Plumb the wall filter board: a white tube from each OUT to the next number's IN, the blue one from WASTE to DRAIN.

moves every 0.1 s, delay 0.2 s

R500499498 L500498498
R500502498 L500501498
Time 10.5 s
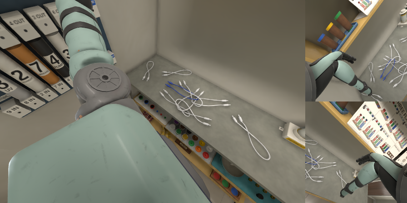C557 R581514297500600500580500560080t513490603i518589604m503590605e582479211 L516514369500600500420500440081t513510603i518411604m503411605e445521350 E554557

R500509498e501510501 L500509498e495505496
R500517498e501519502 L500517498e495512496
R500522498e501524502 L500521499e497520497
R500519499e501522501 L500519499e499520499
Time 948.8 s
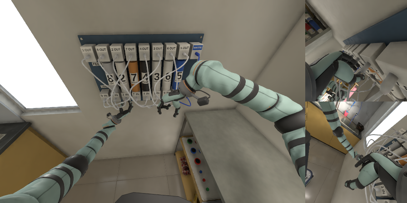C539 R517576323498600492403500526032t512508604i513569605m506537562e604556294 L459605375519407530411470465026t513480604i518441605m503441605e426611283 E504538

L496510494498498501500i500501500
L495520491496497503500
L495523485495498503500
L496521477496498503500
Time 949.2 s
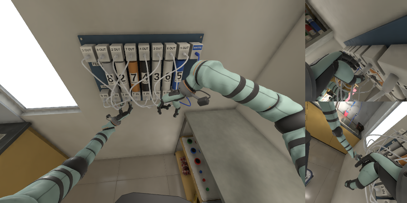C539 R517576322498600492403500526032t512508604i513569605m506537562e604556294 L458609373520407532412469464026t513480604i518441605m503442605e426612282 E504538

L498517467497498502500
L499513458497498502500
L500508453498499502500
L501505452499500501500
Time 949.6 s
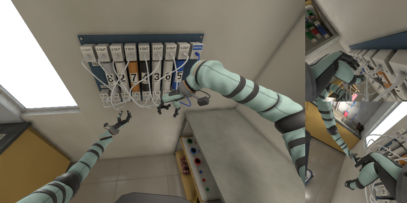C539 R517576322498600492403500526032t512508604i513569605m506537562e604556294 L457619362522411539415463463026t513480604i518441605m503442605e422619270 E504538

L502504453499499501500
L503503453498499501500
L503502452499500501500e491501454
L503501455499500501500e492498460
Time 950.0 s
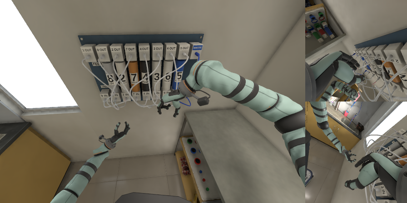C539 R517576323498600492403500526032t512508604i513569605m506537562e604556294 L457622342523413543416460463026t513480604i518441605m503442605e417625247 E504538

L501500472
L500499491501500500500
hold
hold
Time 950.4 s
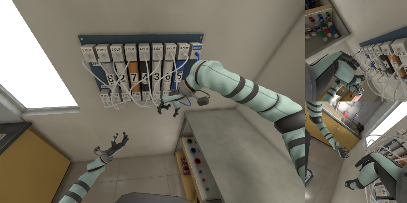C539 R517576323498600492403500526032t512508604i513569605m506537562e604556295 L458623327524414545417458463026t513480604i518441605m503442605e414625230 E504538

hold
hold
L500499498
L499499499
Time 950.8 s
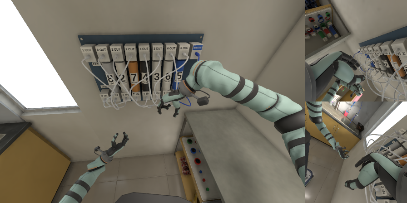C539 R517576323498600492403500526032t512508604i513569605m506537562e604556294 L458623327524414544417458463026t513480604i518441605m503442605e415625230 E504538

hold
hold
hold
hold
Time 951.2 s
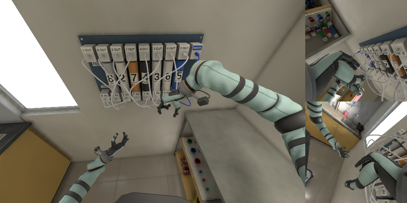C539 R517576323498600492403500526032t512508604i513569605m506537562e604556294 L458623327524413544417458463026t513480604i518441605m503442605e415625230 E504538

B496499500
B484497500
B469495500
B456494500
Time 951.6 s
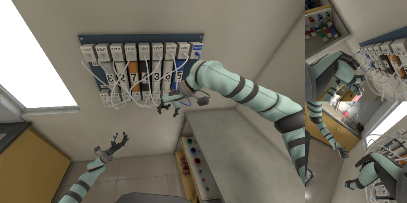C540 R517577322498600492403500526032t512508604i513569605m506537562e604556294 L458623327524414544417458463026t513480604i518441605m503442605e415625229 E504538

L501495490 B450493500
B452492499
B461494499
B476496500
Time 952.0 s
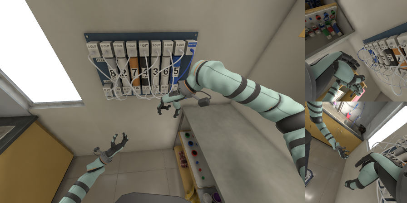C539 R517576322498600493403500526032t512508604i513569605m506537562e604555297 L458622326524413544417458463026t513480604i518441605m503442605e414625232 E504538

hold
hold
hold
hold
